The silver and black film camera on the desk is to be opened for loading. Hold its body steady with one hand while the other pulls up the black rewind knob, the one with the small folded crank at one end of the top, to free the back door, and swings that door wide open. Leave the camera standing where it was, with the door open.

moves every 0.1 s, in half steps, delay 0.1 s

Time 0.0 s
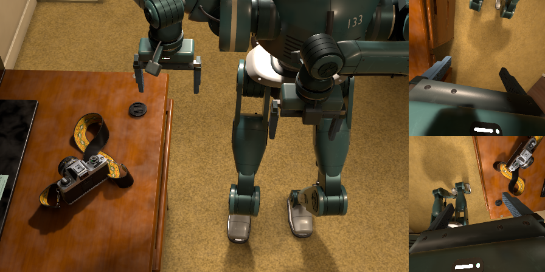C552 R485711448501600500400500503110e450669514 L555708414499600500600501499110e626669434

hold
R500504500 L500504500
R500516500e500516500 L500516500e500516500
R500532500e500534500 L500534500e500534500
R500548500e500546500 L500548500e500546500
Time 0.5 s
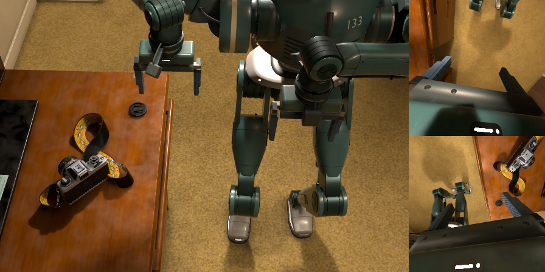C552 R485713448500600500400500503110e450670514 L555710414499600500600501499110e626670434

R500556500e498550498 L500554500e502550498
R500550500e498548500 L500550500e502546498
R500544500e498544500 L500546500e500544500
R500542500e500542500 L500542500e500542500
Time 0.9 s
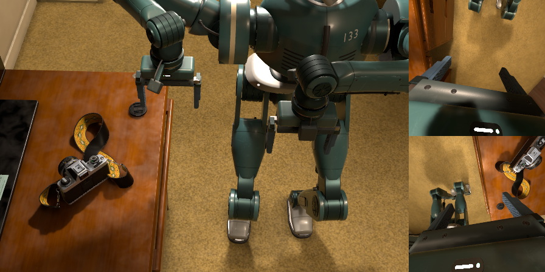C552 R485725448501600500400501503110e449682514 L555722414499600500600501499110e626682434

R500542500e500542500 L500542500e500542500
R500540500e500542500 L500540500e500542500
R500538500e500540500 L500538500e500540500
R500530500e502534502 L500530500e498536502
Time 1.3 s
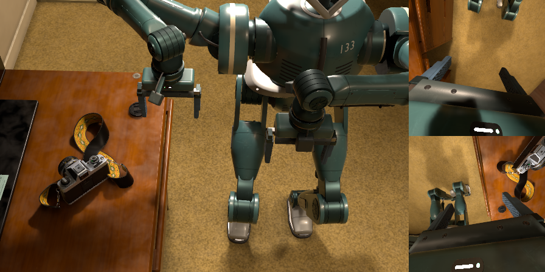C552 R485733448500600500400500503110e449689514 L555730414499600500600501499110e626689433

R500516500e504522502 L500516500e498524504
hold
R500500500
hold
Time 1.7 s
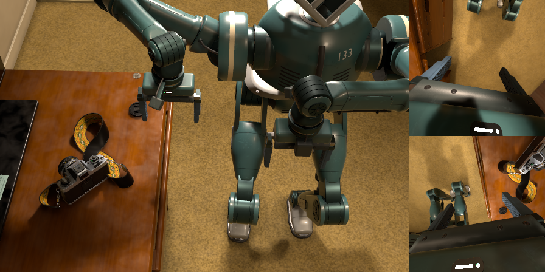C552 R485735448501600500400501503110e450694514 L555733414499600500600501499110e625694434

hold
R476510495490510503460
R454518493478518507500
R441522491474522509500e484554541
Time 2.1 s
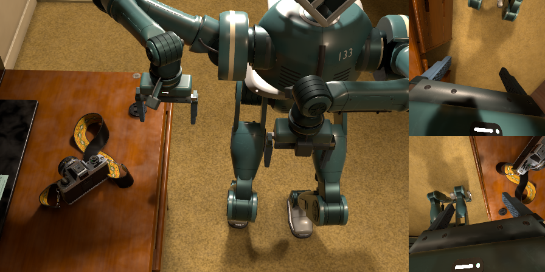C552 R481737448499600496400499508104e449696515 L555733414499600500600501499110e625694434

R443520491474524509500e499530550
R443520491474524509500
R441520491474524509500
R441520491474524509500
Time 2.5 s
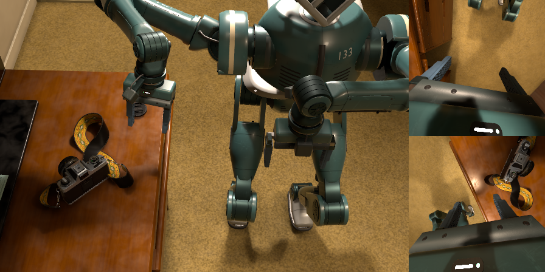C552 R467742445489597476404495527070e448704528 L555733414499600500600501499110e626694434

R441518491474524507500
R442518493474524507500
R442518493474524509500
R444518493474522509500
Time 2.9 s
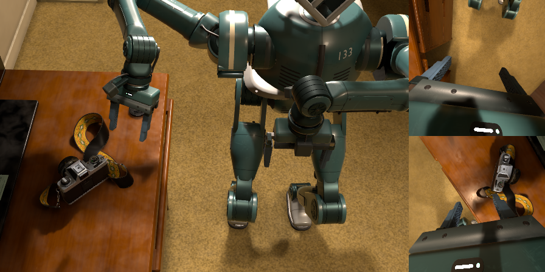C552 R455746444477590462410496544070e453703539 L555733414499600500600501499110e626694434

R444516493474522509500
R442516493474524507500
R440518493474524507500
R442518493476524509500
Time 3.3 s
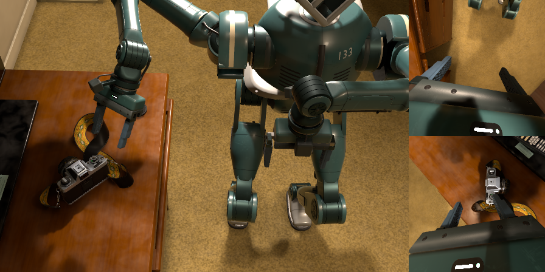C552 R442750443465580451419500559070e456704545 L555733414499600500600501499110e626694434

R442516493476524509500
R444514495476522507500
R450512497478520507500
R470508498486512505500
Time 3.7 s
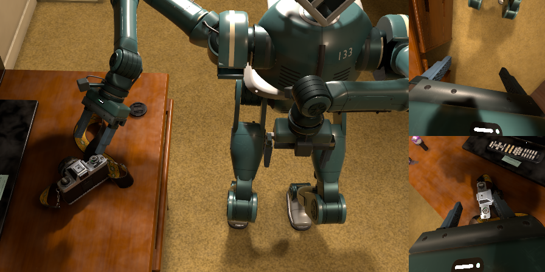C552 R431753442453570446428506570070e457705546 L555733414499600500600501499110e626694434

R490504499494504502500
R498500500
hold
R498506498
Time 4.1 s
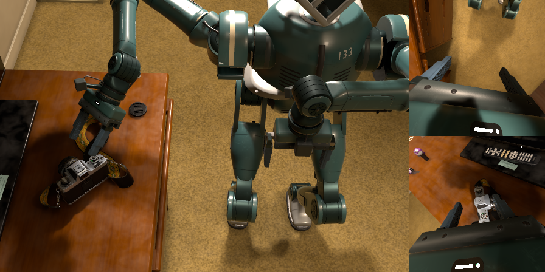C552 R429753442450567445431507572070e457706547 L555733414499600500600501499110e626694434

R487534489502502500500
R477562481
R473568479502502500500
R477558483e478524471
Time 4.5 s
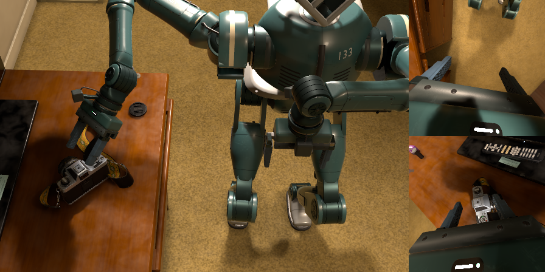C552 R425764439449567446432507573070e453708542 L555733414499600500600501499110e626694434

R485544487
R491532490
R496522494 L500500500
R498516498
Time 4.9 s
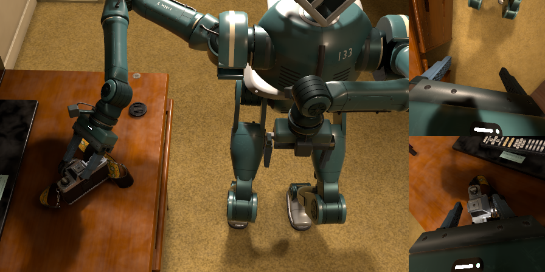C552 R423771436449567446432506573070e451711538 L555733414499600500600501499110e626694434

hold
R500502500
hold
R500500500502500500460
R500500500502500500460
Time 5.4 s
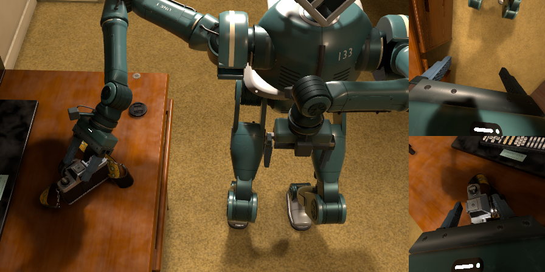C552 R422772436449567446432506573069e450711537 L555733414499600500600501499110e626694434

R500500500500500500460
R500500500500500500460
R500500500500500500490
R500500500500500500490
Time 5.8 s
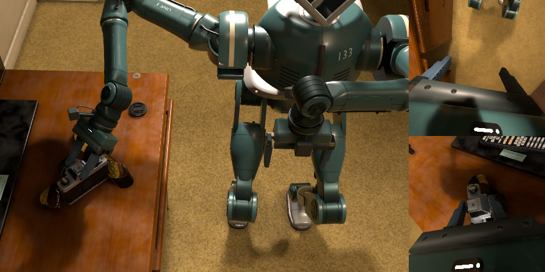C552 R422772436449568447432506573050e450711537 L555733414499600500600501499110e626694434

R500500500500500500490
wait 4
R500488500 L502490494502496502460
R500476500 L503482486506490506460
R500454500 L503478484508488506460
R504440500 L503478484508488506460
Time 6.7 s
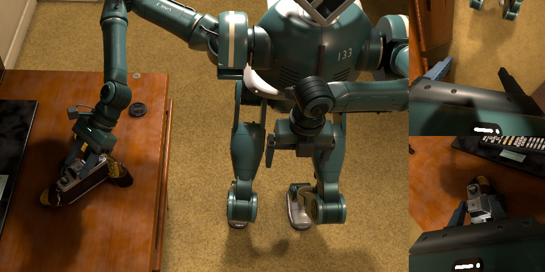C552 R422770436449568447432506573050e451710538 L555730412497600503600503503096e626694434

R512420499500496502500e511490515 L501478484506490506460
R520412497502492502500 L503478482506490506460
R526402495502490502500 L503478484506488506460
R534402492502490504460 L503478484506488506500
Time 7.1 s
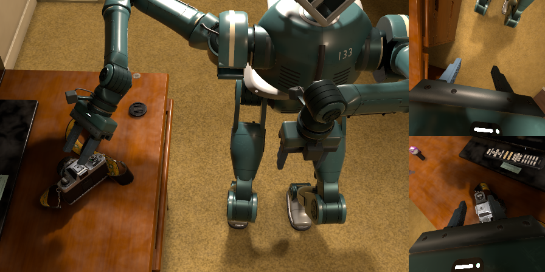C552 R425752436451568445429505570040e453707541 L556726409493599508599506511060e625693434

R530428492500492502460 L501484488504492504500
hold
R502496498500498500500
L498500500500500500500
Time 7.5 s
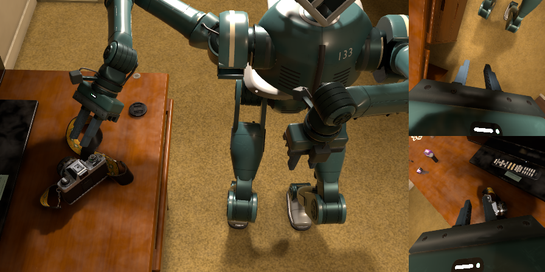C552 R430740434453567443426504567017e453706541 L556723407490599510598508516034e624693434

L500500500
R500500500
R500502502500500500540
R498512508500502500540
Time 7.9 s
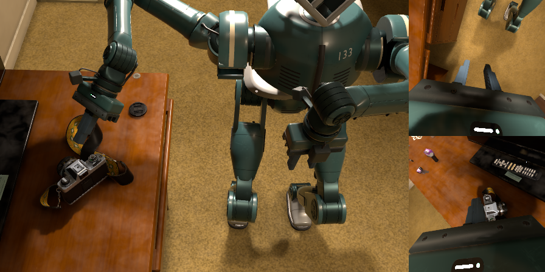C552 R430740434453567443426504567000e453706541 L556723407490599510598508516034e624693434

R495526514500506498540
R493532516498506498540
R493532516498506498540
R495528516500506498540
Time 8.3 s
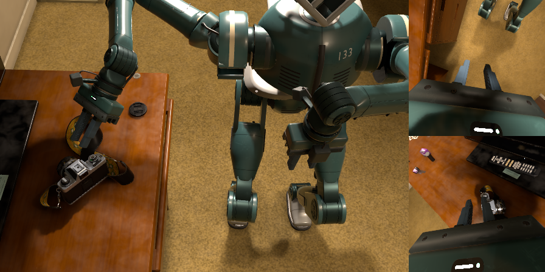C552 R429744437451567444428505569025e454706543 L556723407490599510598508516034e624693434

R495526514500506500536
R495522512500504500500
R497520512500504498500
R497516510
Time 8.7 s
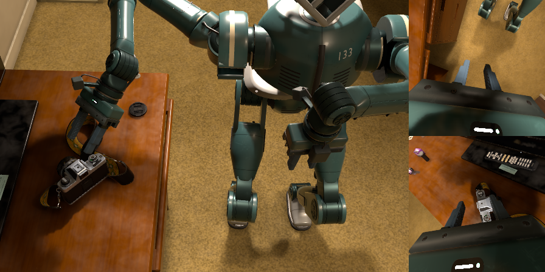C552 R428750440449567446430505571061e456706545 L556723407490599510598508516034e624693434

R496514508500502500500
R498510504500502500500
R500504502
hold
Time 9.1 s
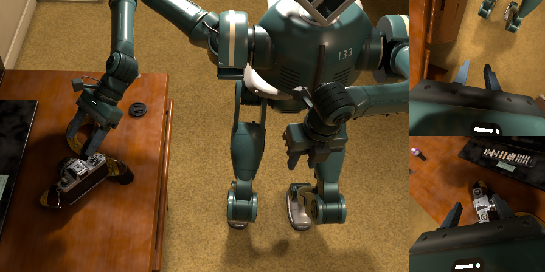C552 R427753442449568447432506573070e456706546 L556723407490599510598508516034e624693434

hold
R489534491500496500500
R479566479498494498500
R479574477500494498500
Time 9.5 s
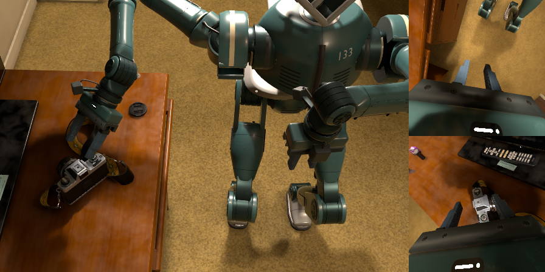C552 R426757441450568446430506572070e456706545 L556723407490599510598508516034e624693434

R483560483500494498500e481524479
R489544489e487516485
R493530490e489514489
R496522494e493508490
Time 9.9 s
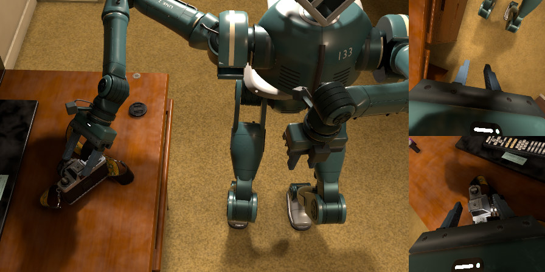C552 R423770437452568444428506569070e451711540 L556723407490599510598508516034e624693434

R496514496
R498510498
hold
hold
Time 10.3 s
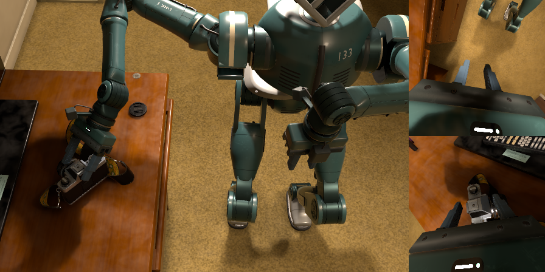C552 R422772436452568444428507569070e451711539 L556723407490599510598508516034e624693434

R500500502500500500460
R500500502500500500460
R500500500500500500460
R500500500500500500460
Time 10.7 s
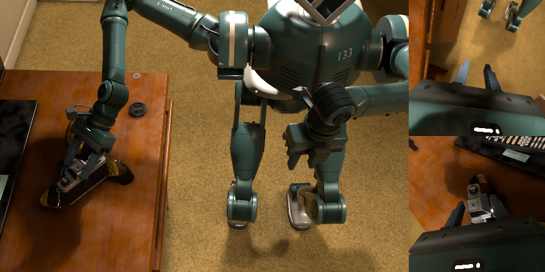C552 R422772437452568444428506569050e451711539 L556723407490599510598508516034e624693434

R500500500500500500460
R500500500500500500490
R500500500500500500490
R500500500500500500490
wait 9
R500488500 L502494494502496502500
R500474500 L501486490504494504500
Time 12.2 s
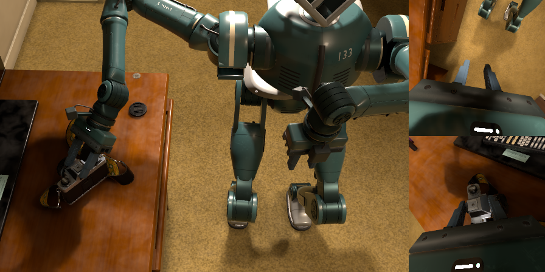C552 R422772437452568444428506569050e451711539 L556723407490599510598508517034e624693434

R500454498 L501482488506492504500
R504438500498498502500 L501482488504492504500
R512416499500496504500 L503484488504492504500
R520400497500494504500e513486515 L503484488504492506500
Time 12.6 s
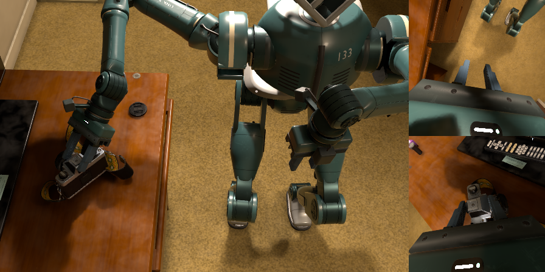C552 R423760436453568444428506569050e453708541 L556719404486598513597511523034e622693435

R530394492500490504500e509492512 L503484488506490506500
R534394492500488504500e506492508 L501484488506490504500
R545398489500486504500e502492500 L501484488506492504500
R557404487500482506500e498496492 L503482488504492504500
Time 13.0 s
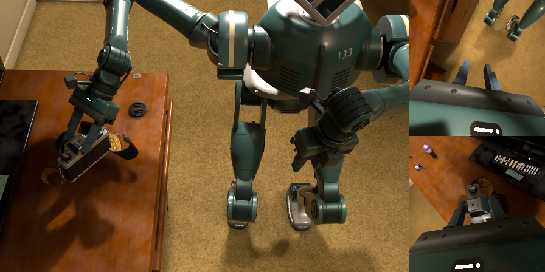C552 R430739435457569442422505563050e454706542 L557716401482597517595513530034e620693435

R575420482500476506500e493498482 L503484488504492506500
R589438479502472508500e487502475 L501484488504492506500
R601458474502470508500 L501484488506492504500
R607472472502468508500 L501484488506490504500
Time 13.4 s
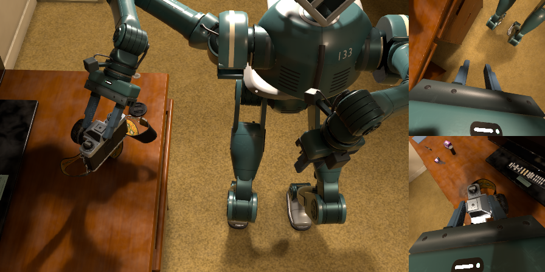C552 R446727431464568437413501550050e453706540 L557713399478596519592515535034e619692436

R611484474502466508500 L499484488504490504500
R611488474504466508500 L501484488504492504500
R607490476504466508500 L499486490504494504500
R601490476502468506500 L500488492504492504500
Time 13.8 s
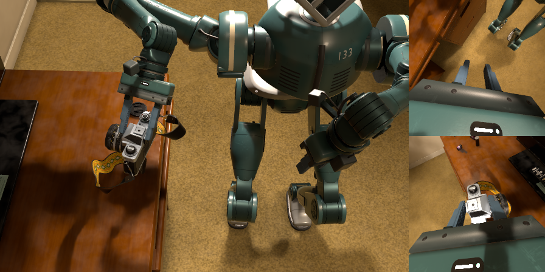C552 R471724425478570431403495525050e446708525 L557709396473594521589516542034e612692438

R595490479502470506500e493480440 L498490496504492504500
R593490479502472506500e514436465 L498492496504492504500
R597490479502472506500e526418470 L496496500504494504500
R603490478502468506500e536414466 L492502504504494504500
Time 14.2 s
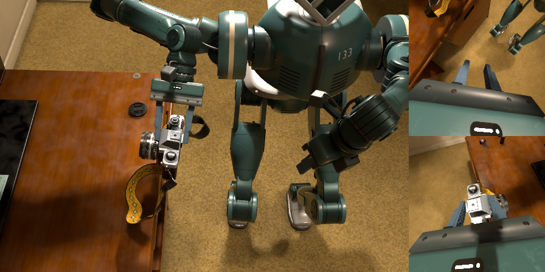C552 R491723420490570430401491505050e448698515 L557707395470593523586517548034e609692439

R609492476504466506500 L488508507
R611490476504466508500 L490510509
R611490478504466508500 L493510510
R611488478502466506500 L493510510
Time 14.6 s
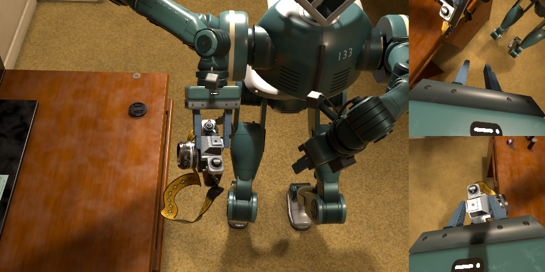C552 R511722416502572431402487484050e455684508 L555709397469592523585517549034e612692438

R611490478502466506500 L493510510
R607488476502466508500e546462429 L495508510
R597488479502470506500e533484418 L496508508
R581490483502474504500e524498427 L496506506
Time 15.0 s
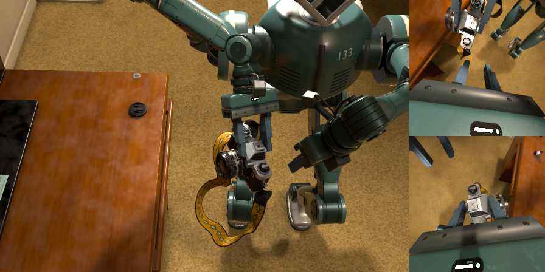C552 R534720411515575435410484460050e466672496 L553711399469592523585517549034e616693436

R557492489502482504500e517502447 L494506506
R528494494500490502500e511502473 L494504506
L496504504
L498502504
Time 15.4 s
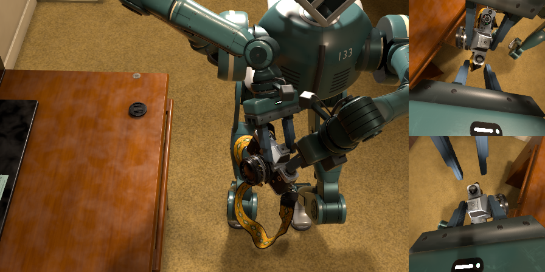C552 R544720409521576438415483450050e470671484 L552712400468592523585517549034e617694435

hold
hold
hold
hold
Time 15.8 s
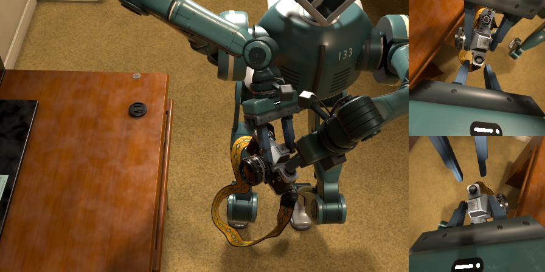C552 R544720409521576438415483450050e470672484 L552713400468592523585517549034e618694435

hold
R500496502498500502500
hold
hold
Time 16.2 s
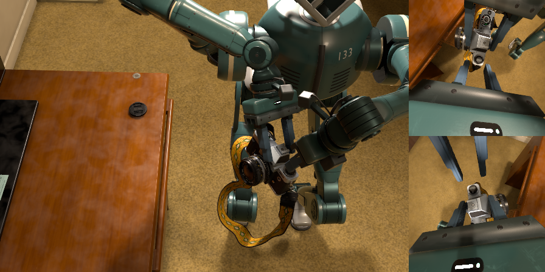C552 R544719409521576438415483450050e470671485 L552713400468592523585517549034e618694435

R500496500
hold
hold
hold
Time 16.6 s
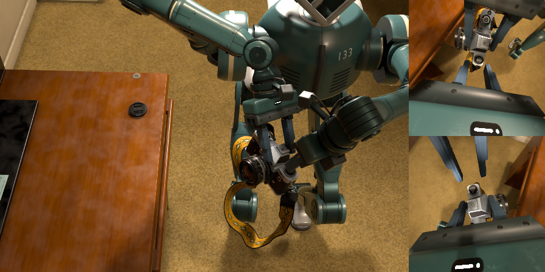C552 R544719409521576438415483450050e470671485 L552713400468592523585517549034e618694435

hold
hold
hold
hold
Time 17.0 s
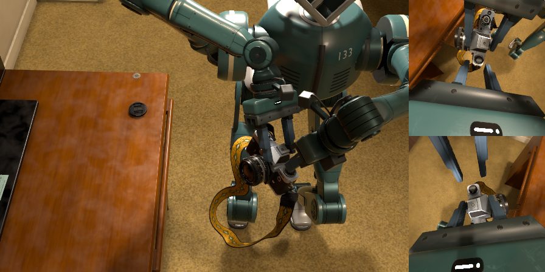C552 R544719409521576438415483450050e470671485 L552713400468592523585517549034e618694435

hold
hold
hold
hold
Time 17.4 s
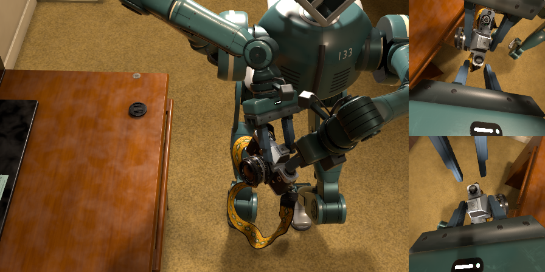C552 R544719409521576438415483450050e470671485 L552713400468592523585517549034e618694435

hold
hold
hold
hold
